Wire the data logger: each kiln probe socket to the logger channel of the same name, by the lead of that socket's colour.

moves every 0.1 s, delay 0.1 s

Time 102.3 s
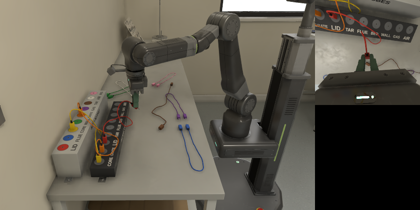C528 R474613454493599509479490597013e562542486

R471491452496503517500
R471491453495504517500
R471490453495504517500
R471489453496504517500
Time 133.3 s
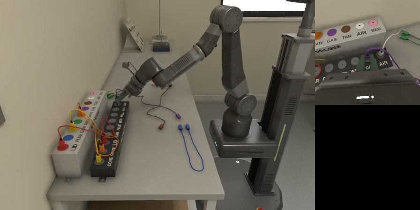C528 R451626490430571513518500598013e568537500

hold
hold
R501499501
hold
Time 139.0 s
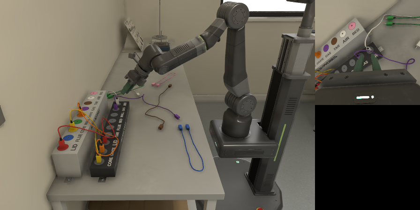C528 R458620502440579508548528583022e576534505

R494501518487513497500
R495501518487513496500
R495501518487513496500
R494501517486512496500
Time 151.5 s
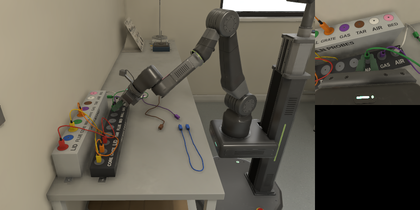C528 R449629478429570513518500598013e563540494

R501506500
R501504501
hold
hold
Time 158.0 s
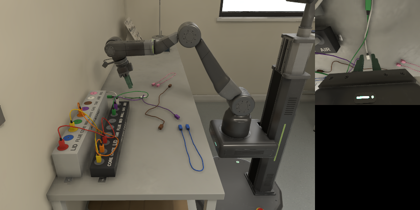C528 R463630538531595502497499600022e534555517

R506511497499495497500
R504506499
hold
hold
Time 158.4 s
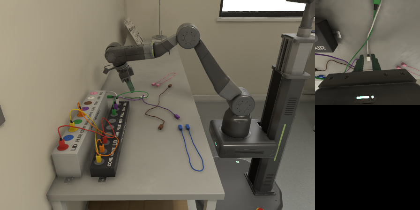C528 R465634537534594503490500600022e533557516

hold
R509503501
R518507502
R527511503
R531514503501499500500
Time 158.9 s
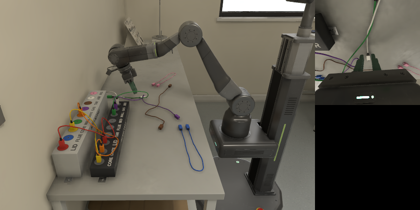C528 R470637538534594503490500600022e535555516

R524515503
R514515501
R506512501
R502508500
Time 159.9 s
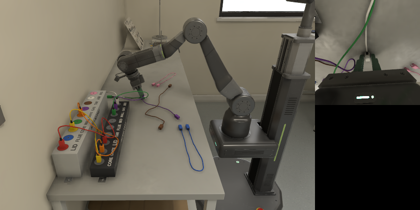C528 R479645539534594504489500599022e540551516

hold
hold
hold
hold
R503498499
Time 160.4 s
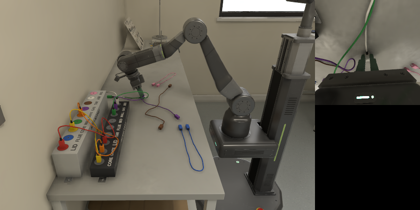C528 R479645539534594504489500599013e540551516

R505496499
R513494499
R525495499
R534496499
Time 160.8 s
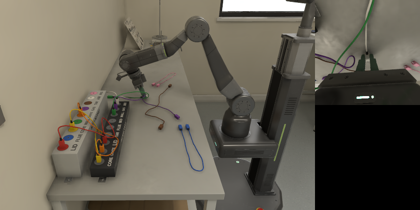C528 R482644538534594504489500599013e542549516

R539498498
R542499498
R543499497
R542499498
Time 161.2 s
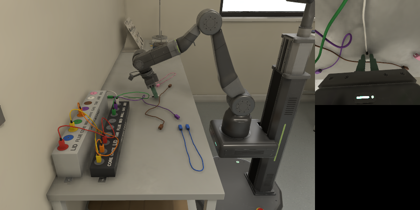C528 R499643538534594504489499599013e555542515

R542499498
R537499498
R528498498
R517498499
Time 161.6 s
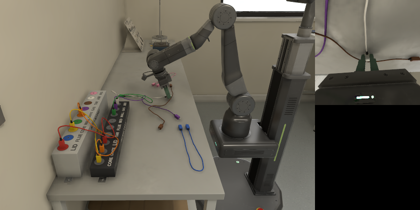C528 R516643537534594504489499599013e568536515

R507498500
R502499500
hold
hold
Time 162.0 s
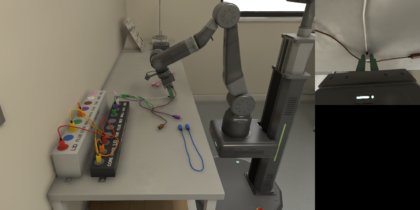C528 R519642537534594504489500599013e572535515

hold
R497499500
R493498500
R489492500500499500500
R488484500500497500500
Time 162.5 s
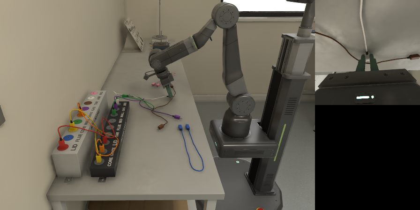C528 R517642537534594504489500599013e571535515

R493474504500494500500
R500466508500492500500
R507464515500492501500
R512466522500491500500
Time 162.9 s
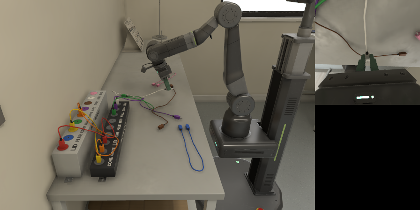C528 R514630539534594507480500598013e574534514

R515467526500491500500
R516469528500491500500
R517471529500491500500
R517474531501491499500
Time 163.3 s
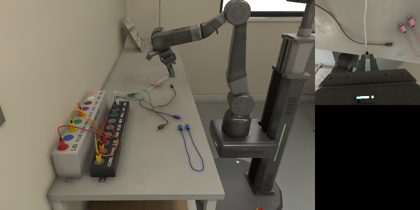C528 R521616551532594511467500594013e584532516

R518477531501491499500
R517480530500491500500
R513485523500494500500
R508490514501496500500
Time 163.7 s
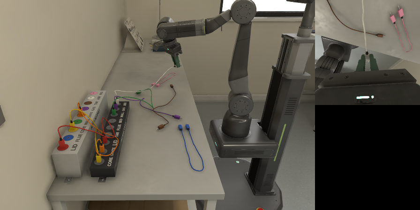C528 R528607564530594515455500589013e590531516

R504496506
R502499502
hold
hold
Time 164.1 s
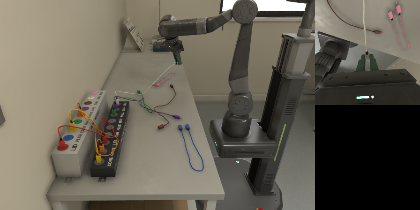C528 R529605566530594516453500588013e592531516

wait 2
R501502493
R502507487
R503518482500501500500
R504529479499502500500
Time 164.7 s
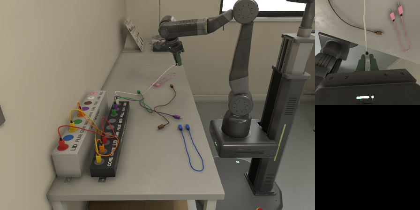C528 R529607564530594517453499588013e593531516

R504539479499503501500
R503546481
R503548483499502500500
R503545485500502500500
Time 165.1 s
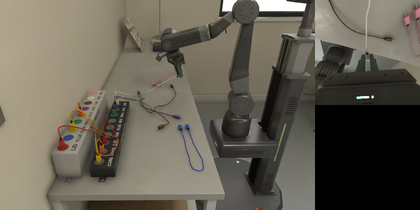C528 R531623555530594515456500590013e591531515

R502538488
R502530491
R501521496499500501500
R500515499
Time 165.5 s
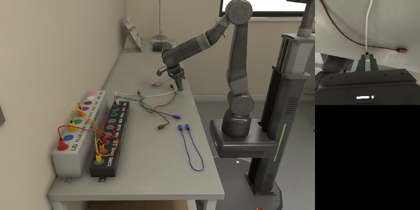C528 R532640550531594515458500591013e585532516

R500510500
R500506500500500500510
R500502500500500500509
hold
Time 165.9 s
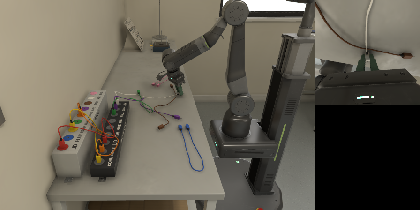C528 R532645550530594514458500591013e581532516

hold
hold
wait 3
R501493500
R501485500
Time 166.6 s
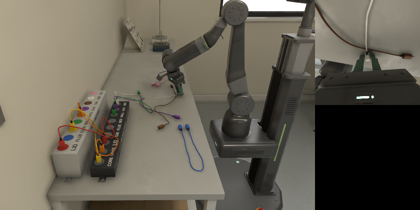C528 R532645550530594514458500591022e581532516

R500482500
R500483499
R501490499
hold
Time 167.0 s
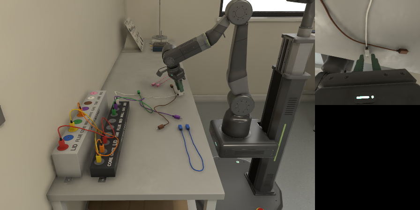C528 R532638550530594514458500591022e586531515

hold
hold
hold
R498496500501498500500
R495491500502495499500
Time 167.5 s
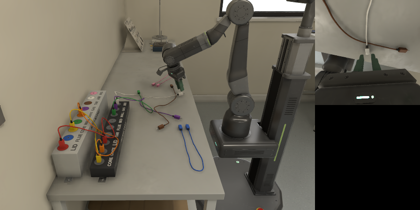C528 R532637550530594514457500590022e586531515

R492484500503490498500
R488480500505487498500
R485478500506485498500
R483479500505484497500
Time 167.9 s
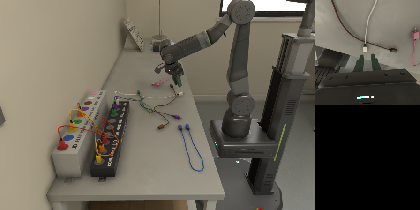C528 R527630550530592524444496583022e587531514

R480484499505483497500
R476491499506483497500
R473496498506483497500
R471498498506484497500
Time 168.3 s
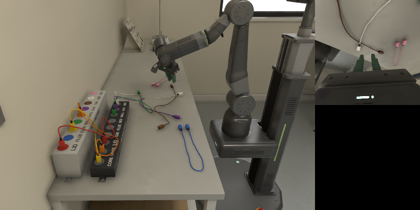C528 R518624549526589539425493565022e584532513

R471499498506484497500
R471500497505483497500
R470499497505483498500
R470498497505484498500
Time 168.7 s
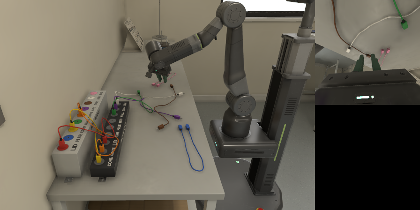C528 R505624548519584551411493544022e576534511

R471499497506484498500
R470499497506483498500
R471499497505483497500
R471499497505483497500
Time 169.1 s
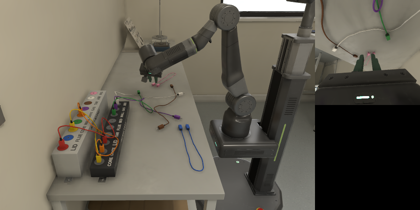C528 R491624547508578562402494520022e569536509

R472503497506483498500
R474507498506484498500
R476514498505485498500
R479519498504487498500
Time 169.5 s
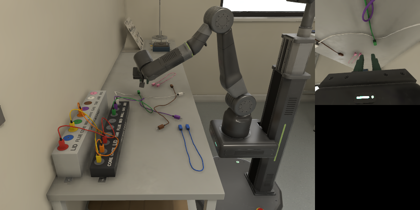C528 R479626546495573568400498496022e562538507

R485518498503492499500
R490513498501496500500
R495506499500498500500
R499502500
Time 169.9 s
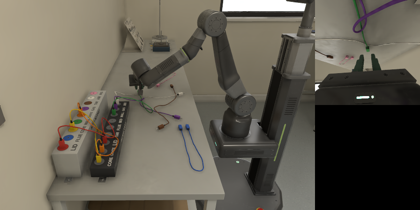C528 R473633545489571570401500485022e556542505

hold
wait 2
R500503507
R498507516
R497512524500499500500
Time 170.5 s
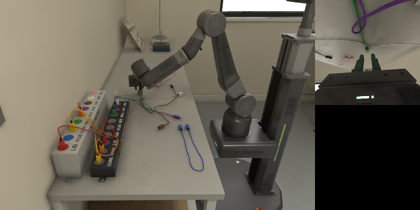C528 R473634546489571570401500485022e555542506

R497516527
R498517520
R499515510500499501500
R500510503
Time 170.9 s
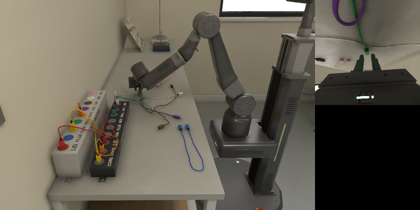C528 R471640556489571570401500484022e550544510

R501507501
R501504500
R501501500
hold
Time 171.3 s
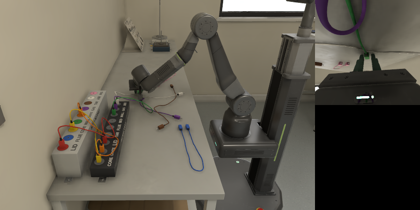C528 R471644557488571570401499483022e548545510

hold
R501499500500500500478
hold
hold
hold
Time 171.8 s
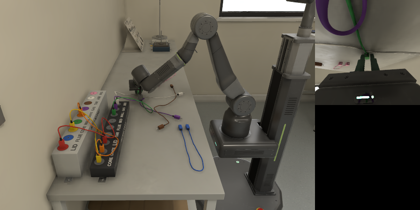C528 R471644557488571570401499483013e548545510

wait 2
R501494500
R501485500
R501478500
R501476500
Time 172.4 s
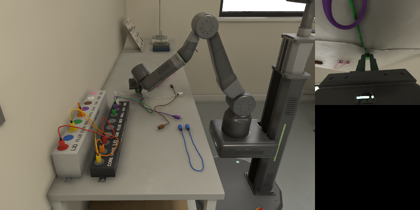C528 R471641557487571570401499483013e550544510

R500481500
R501491500
hold
hold
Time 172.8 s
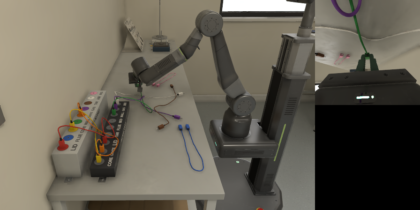C528 R471634557488571569401499483013e554542510

R500495496499502501500
R500489491497504503500
R501481485494506506500
R501475479491509508500
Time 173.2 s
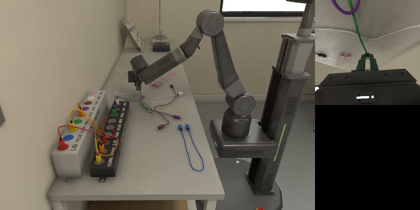C528 R471631554488572568401496487013e555542510

R500471475489511509500
R498472472488511509500
R497476469488511509500
R496480466489511509500
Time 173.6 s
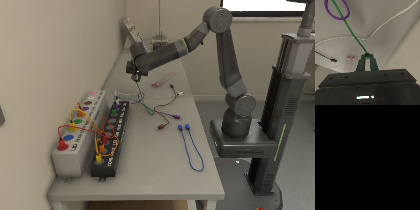C528 R470620543487581557402482504013e562539508

R494484464489511509500
R493486462489511509500
R492487461488511510500
R492487461488511510500
